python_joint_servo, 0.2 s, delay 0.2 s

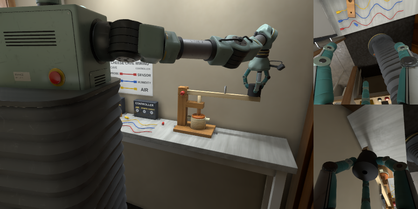R joints 72 64 -37 41 102 -120 -103, 477 -710 1116, 19 -1 -98, -37 92 -8, 50, tips 0 -32 146, 30 18 147, -28 16 147. L joints 105 34 -84 111 -116 123 -54, 432 133 1217, 0 0 -100, 0 -100 0, 142, tips 0 82 147, 71 -41 147, -71 -41 147. Torso joints 490. Base. Camera -507 -409 1296, 94 18 -28, 18 -98 -1
right.servo_j([1.258, 1.125, -0.641, 0.712, 1.778, -2.093, -1.795])
right.gripper.move(0.050)
right.move_thumb(0.000, -0.032, 0.146)
right.move_index(0.030, 0.018, 0.147)
right.move_middle(-0.028, 0.016, 0.147)
left.servo_j([1.831, 0.601, -1.460, 1.942, -2.018, 2.144, -0.936])
left.gripper.move(0.142)
left.move_thumb(0.000, 0.082, 0.147)
left.move_index(0.071, -0.041, 0.147)
left.move_middle(-0.071, -0.041, 0.147)
torso.move(0.490)
base.move(0.000, 0.000, 0.000)

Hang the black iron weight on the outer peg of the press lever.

right.servo_j([1.241, 1.129, -0.641, 0.728, 1.773, -2.079, -1.795])
right.gripper.move(0.036)
right.move_thumb(0.000, -0.005, 0.134)
right.move_index(-0.005, -0.002, 0.128)
right.move_middle(0.004, -0.004, 0.127)
left.servo_j([1.830, 0.600, -1.460, 1.941, -2.018, 2.144, -0.936])
